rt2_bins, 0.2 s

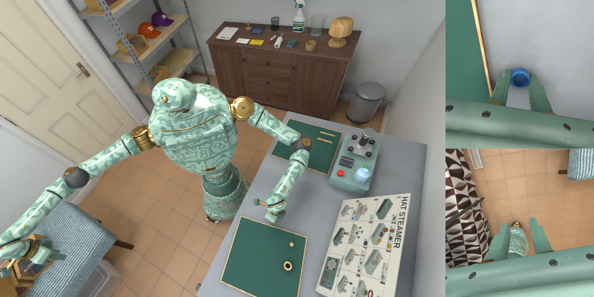R 460 -645 277, 0 0 -100, -57 -82 0, 32. L 458 258 14, 0 0 -100, -69 72 0, 29. Base. Camera 734 150 1072, -58 -5 -81, 19 96 -19

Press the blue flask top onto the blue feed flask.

0 128 128 128 128 128 128 181 127 129 129 128 128 128 197 128 128 128
